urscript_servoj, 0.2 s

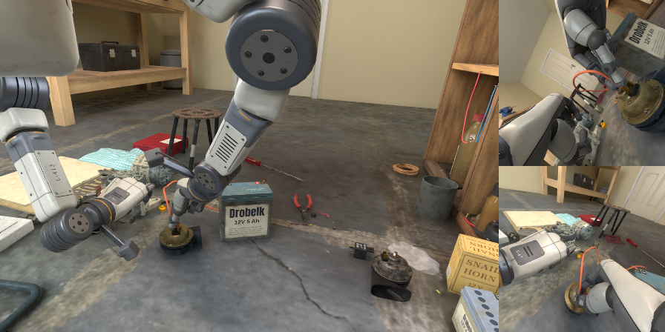R joints 55 9 -132 73 23 6 63, 228 89 86, -36 18 -92, 31 95 7, 0, tips 15 38 125, 17 52 126, 6 44 66, -10 42 59, -22 40 54. L joints -18 1 -51 49 -84 -100 124, 177 193 78, 28 68 -67, -67 -36 -65, 8, tips 18 -31 106, 18 -63 108, 6 -44 74, -10 -40 66, -22 -39 59. Torso joints 20. Camera 116 -474 441, 43 83 -37, 89 -44 4
servoj([0.9563, 0.1596, -2.3006, 1.2777, 0.4095, 0.1011, 1.0909]) # right
rq_move(255) # right
set_thumb([0.015, 0.038, 0.125]) # right
set_index([0.017, 0.052, 0.126]) # right
set_middle([0.006, 0.044, 0.066]) # right
set_ring([-0.010, 0.042, 0.059]) # right
set_little([-0.022, 0.040, 0.054]) # right
servoj([-0.3094, 0.0130, -0.8962, 0.8585, -1.4726, -1.7465, 2.1654]) # left
rq_move(235) # left
set_thumb([0.018, -0.031, 0.106]) # left
set_index([0.018, -0.063, 0.108]) # left
set_middle([0.006, -0.044, 0.074]) # left
set_ring([-0.010, -0.040, 0.066]) # left
set_little([-0.022, -0.039, 0.059]) # left
set_torso([0.020])

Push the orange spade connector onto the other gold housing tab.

servoj([0.9390, 0.1525, -2.3053, 1.2482, 0.4068, 0.1032, 1.0871]) # right
set_thumb([0.020, 0.076, 0.106]) # right
set_index([0.024, 0.016, 0.104]) # right
set_middle([0.006, 0.044, 0.065]) # right
set_little([-0.021, 0.041, 0.053]) # right
servoj([-0.3117, 0.0153, -0.8966, 0.8655, -1.4729, -1.7471, 2.1614]) # left
set_thumb([0.018, -0.031, 0.107]) # left
set_index([0.018, -0.062, 0.108]) # left
set_little([-0.021, -0.039, 0.059]) # left
